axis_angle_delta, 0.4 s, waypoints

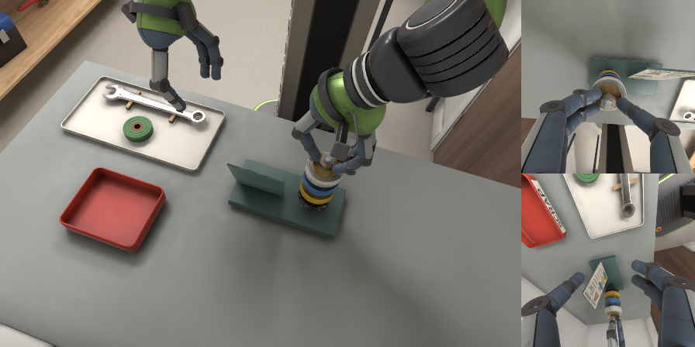R 512 -296 183, 12 26 -96, -91 42 0, 66, tips 0 -42 145, 12 41 147, -12 41 147. L 612 -83 162, 0 1 -100, -28 -96 -1, 21, tips 0 20 144, 12 -18 145, -12 -18 146. Base. Camera 922 -186 596, -53 1 -85, -7 100 5

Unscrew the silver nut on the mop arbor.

right position: 0.0 0.0 0.0; thumb: 0.0 0.0 0.0; index: 0.0 0.0 0.0; middle: 0.0 0.0 0.0
left position: -0.2 -0.1 0.3; rotation: -0.01 -0.04 -1.00 59.5; gripper: 1.7; thumb: 0.0 -0.1 0.0; index: 0.0 0.1 0.1; middle: 0.0 0.2 0.1
base: 0.0 0.0 0.0
